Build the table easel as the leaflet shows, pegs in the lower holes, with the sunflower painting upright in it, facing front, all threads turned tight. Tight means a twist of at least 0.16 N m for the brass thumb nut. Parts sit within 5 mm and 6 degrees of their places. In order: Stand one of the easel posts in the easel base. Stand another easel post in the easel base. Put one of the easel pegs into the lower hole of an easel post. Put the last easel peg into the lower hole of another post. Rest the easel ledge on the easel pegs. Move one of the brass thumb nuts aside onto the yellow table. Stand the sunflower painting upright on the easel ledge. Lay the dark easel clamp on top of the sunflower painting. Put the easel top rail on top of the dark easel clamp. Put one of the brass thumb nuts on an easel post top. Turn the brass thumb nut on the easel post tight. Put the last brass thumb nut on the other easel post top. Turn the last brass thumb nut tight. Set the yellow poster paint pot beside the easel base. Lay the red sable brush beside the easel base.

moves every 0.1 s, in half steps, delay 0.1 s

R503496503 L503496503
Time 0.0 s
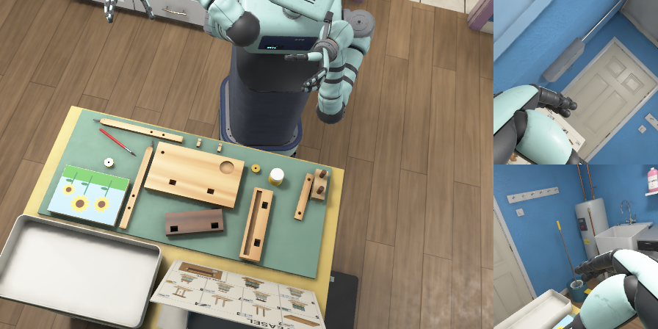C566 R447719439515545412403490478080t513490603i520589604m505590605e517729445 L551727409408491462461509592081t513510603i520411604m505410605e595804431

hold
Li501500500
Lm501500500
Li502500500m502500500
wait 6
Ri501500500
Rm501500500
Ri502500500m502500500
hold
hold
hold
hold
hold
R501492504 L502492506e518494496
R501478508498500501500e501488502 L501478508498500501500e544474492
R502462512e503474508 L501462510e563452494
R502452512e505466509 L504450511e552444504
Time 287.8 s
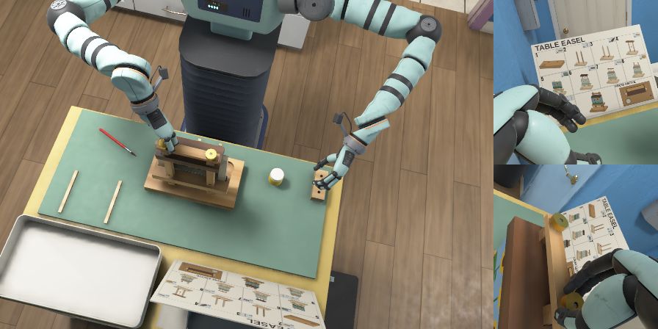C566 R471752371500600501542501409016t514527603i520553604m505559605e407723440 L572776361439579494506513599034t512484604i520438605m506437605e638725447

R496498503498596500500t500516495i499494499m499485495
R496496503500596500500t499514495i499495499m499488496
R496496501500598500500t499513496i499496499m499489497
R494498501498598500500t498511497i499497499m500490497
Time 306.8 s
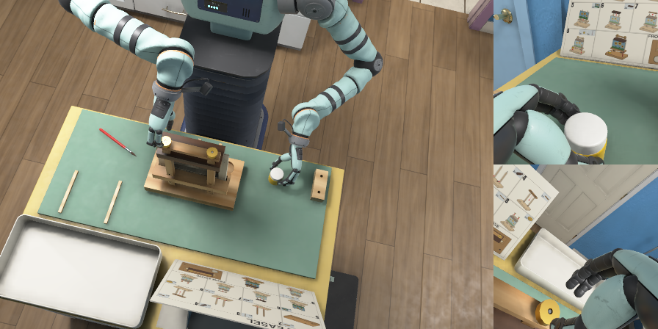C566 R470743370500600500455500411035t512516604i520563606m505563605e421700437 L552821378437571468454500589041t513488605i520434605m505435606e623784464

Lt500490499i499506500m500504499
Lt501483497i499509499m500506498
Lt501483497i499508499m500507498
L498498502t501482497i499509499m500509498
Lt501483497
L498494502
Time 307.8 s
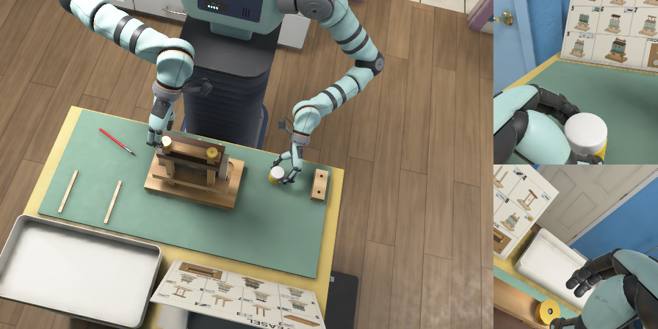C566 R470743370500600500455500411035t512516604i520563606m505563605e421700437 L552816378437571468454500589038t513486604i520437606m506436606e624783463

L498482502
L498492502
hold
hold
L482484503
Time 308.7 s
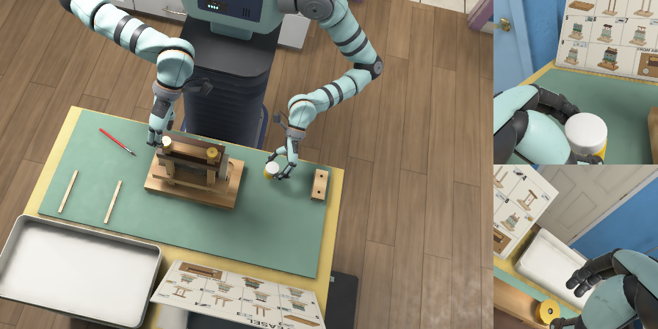C566 R470743370500600500455500411035t512516604i520563606m505563605e421700437 L544808380437571468455499589038t513486604i520437606m506436606e619786458

L433470509500504498500
L436480509500504500500e453524470
L439490510500504502500e454520472
L433502511500504502500e447524478
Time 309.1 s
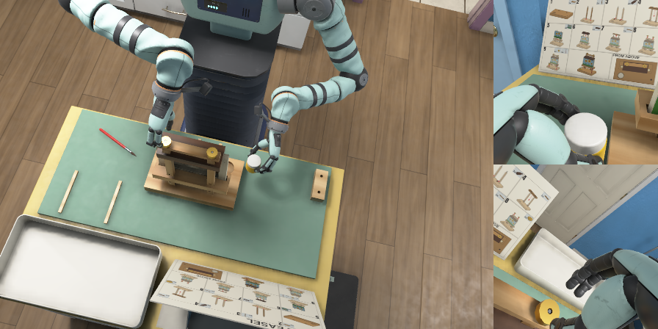C566 R470743370500600500455500411035t512516604i520563606m505563605e421700437 L529803381437571470457499590038t513486604i520437606m506436606e608792451

L427512510500506500500e440526483
L437516510e449520488
L455520509
L476522505500502500500
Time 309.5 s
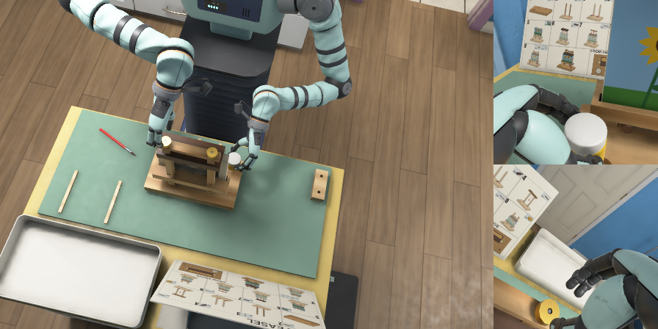C566 R470743370500600500455500411035t512516604i520563606m505563605e421700437 L515807383436572472460499592038t513486604i520437606m506436606e597796449

L491522504
L499512504
hold
hold
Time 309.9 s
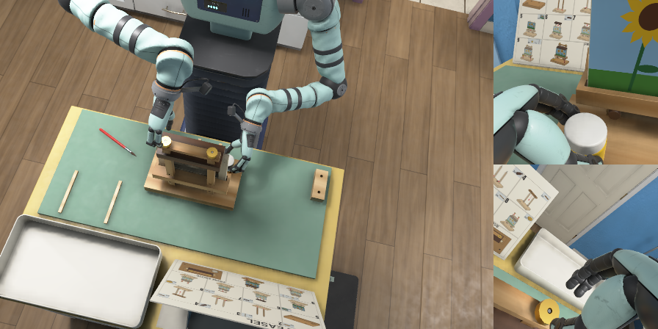C566 R470743370500600500455500411035t512516604i520563606m505563605e421700437 L513811384435571473460499592038t513486604i520437606m506436606e596797450

hold
L500504502
L500512502502500500500
L500514502
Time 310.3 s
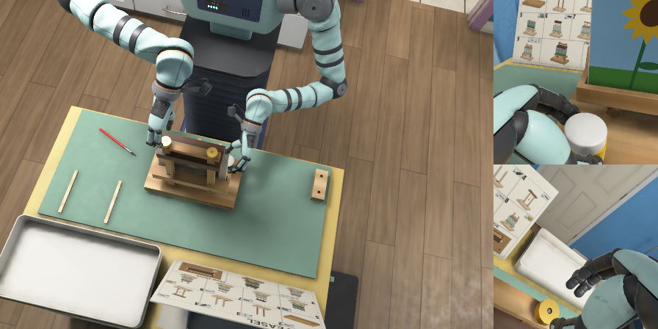C566 R470743370500600500455500411035t512516604i520563606m505563605e421700437 L513813384436572474460498592038t513486604i520437606m506436606e597797451

L500510502
L500504502
hold
hold
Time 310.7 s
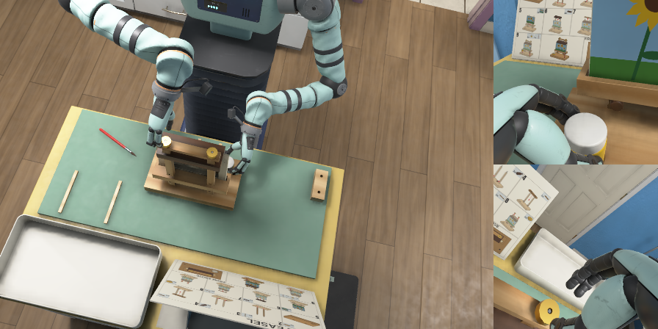C566 R470743370500600500455500411035t512516604i520563606m505563605e421700437 L513814384436572474460498592038t513486604i520437606m506436606e597797451

L500504502
L500510502498500500500
hold
L500500502t501487498i500507499m499507498
Lt500496500i500502500m500502500
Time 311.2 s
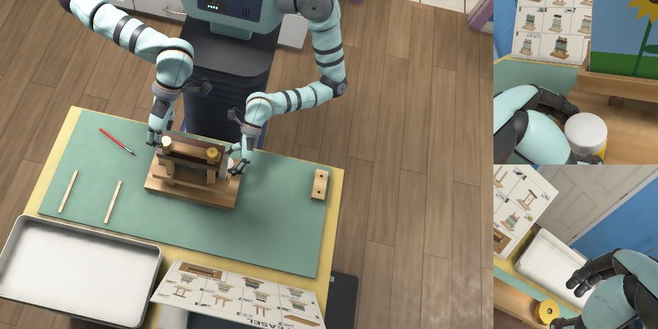C566 R470743370500600500455500411035t512516604i520563606m505563605e421700437 L513816384435571473460499592038t513486605i520437606m506436606e597797452

Lt500501500i500499500m500499500
Lt500501500i499498500
Lt500502500i499498500m500498500
Lt500502500i500497500m500497500
Lt500505500i500494500m500494500
Lt500508500i500491500m500491500
Lt500506500
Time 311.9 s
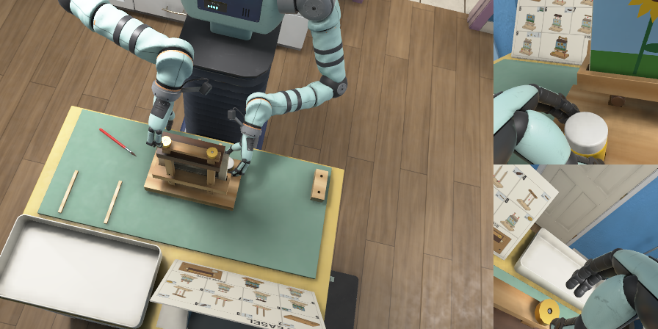C566 R470743370500600500455500411035t512516604i520563606m505563605e421700437 L513816384436572473460499592048t513491605i520431606m506431606e597797452

hold
L500494502e503496493
L509484506e511494496
L521472512e519492502
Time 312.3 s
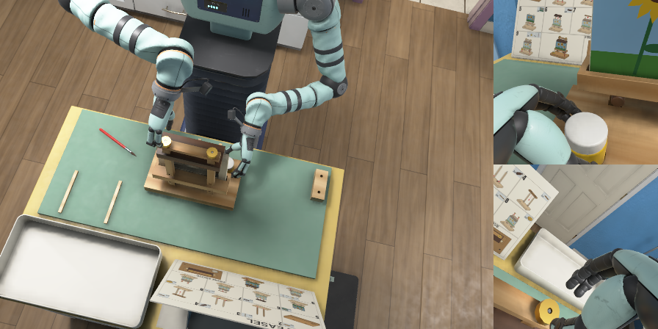C566 R470743370500600500455500411035t512516604i520563606m505563605e421700437 L514815384436572473460499592059t513496605i520425606m506425606e598797451

L527466515e524492507
L529466515e524490507
L527468513e522490506
L523472512e519492504
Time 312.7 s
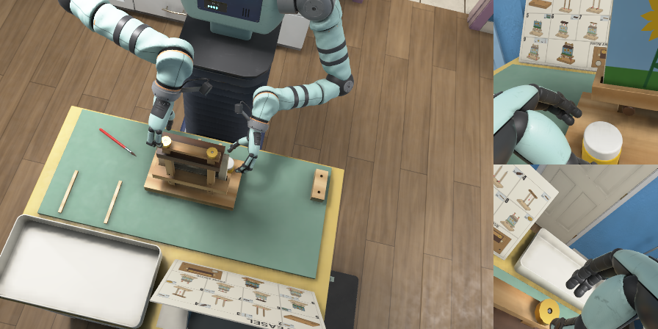C566 R470743370500600500455500411035t512516604i520563606m505563605e421700437 L520808387435572473460499592059t513496605i520425606m506425606e604795453

L512482508e510496500
Le502498498
hold
hold
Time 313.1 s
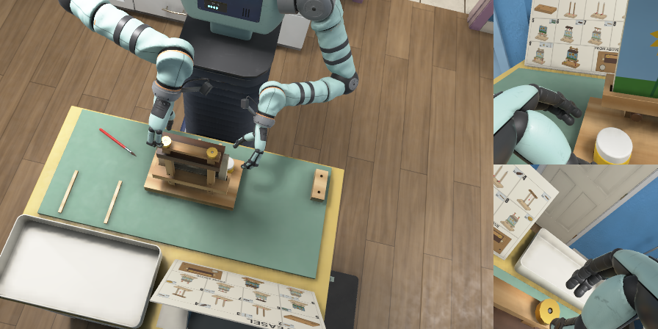C566 R470743370500600500455500411035t512516604i520563606m505563605e421700437 L522806387435572473460499592059t513496605i520425606m506425606e605794453

hold
Rt500497501i500504501m500496498
Rt500489501i498512501m499485489
Rt500481501i496521500m499475473
Rt501478499i496522498m500478465
Rt501483498i495515497m501488469
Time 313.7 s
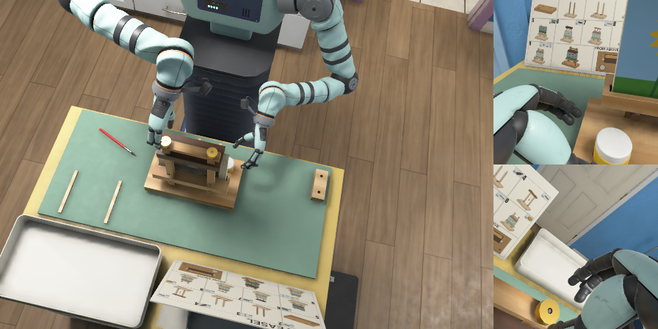C566 R470743370500600500455500411046t512502606i517579607m504543588e421700437 L522806387435572473460499592059t513496605i520425606m506425606e605794453

Rm501496484
Rm501498494
Rm500500497
R499500504t499502501i499497501
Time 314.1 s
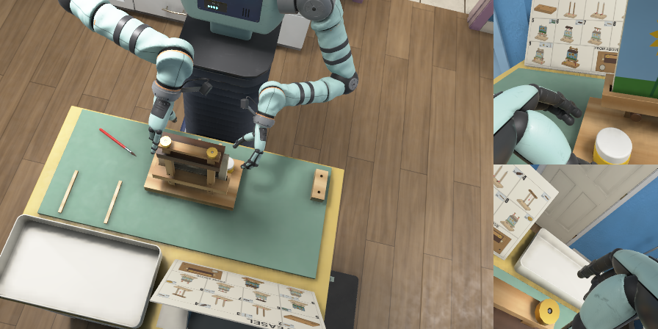C566 R470743370500600500455500411059t513490603i513588604m505536565e421700437 L522806387435572473460499592059t513496605i520425606m506425606e605794453

R490514510t499508501i499492500m500501498
R477532519500502500500t500511498i500488494
R465552527500504500500t500511494i500488490
R456568533t500508493i500490486
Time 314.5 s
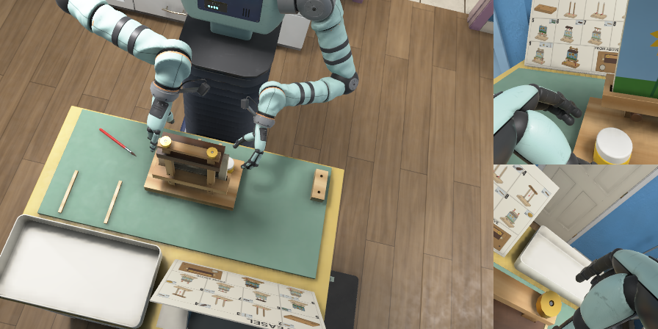C566 R467748373500600500454500411047t512497603i513576603m505537563e416703438 L522806387435571473460499592059t513496605i520425606m506425606e605794453

R450574536500504500500i500491491
R450576536500504500500t497499492i501490495
R452578538500504500500i501490499
R452576538t499499487
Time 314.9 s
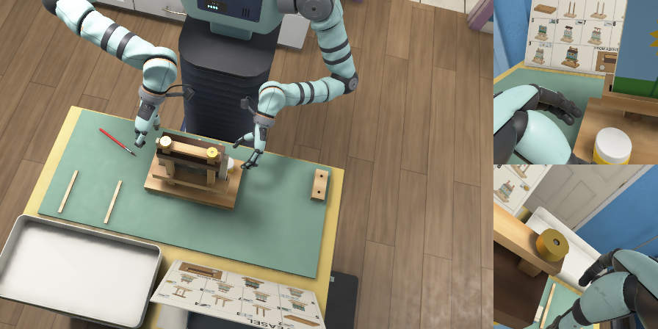C566 R457765380500600499451499413030t514508602i513564591m505537563e405711443 L522806387435572473460499592059t513496605i520425606m506425606e605794453

R452576538500504500500t500505492i501495500
R450576536t501510495i501496500
R450576536502504500500t501511497i500497500
R452576538t501509499
